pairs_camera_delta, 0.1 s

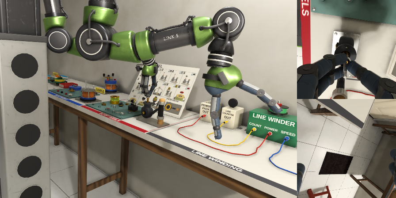R 237 52 560, 47 88 -6, 85 -47 -24, 126, tips 0 -75 146, 12 74 147, -12 74 147. L 0 -29 1124, -6 97 21, 66 -12 74, 0, tips 0 9 145, 12 -7 147, -12 -7 147. Base. Camera 338, 7 -98 -21

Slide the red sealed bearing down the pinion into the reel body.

R: position x=+1 y=+0 z=+1 rotation rx=-0.1 ry=+0.0 rz=+0.1 index index_x=+0 index_y=+0 index_z=+0 middle middle_x=+0 middle_y=+0 middle_z=+0 | L: position x=-2 y=+15 z=+4 rotation rx=-0.2 ry=-0.1 rz=+0.3 grip=+3 thumb thumb_x=+0 thumb_y=+0 thumb_z=+0 index index_x=+0 index_y=-2 index_z=+1 middle middle_x=+0 middle_y=-3 middle_z=+2 | base forward=+0 left=+0 turn_left=+0.0
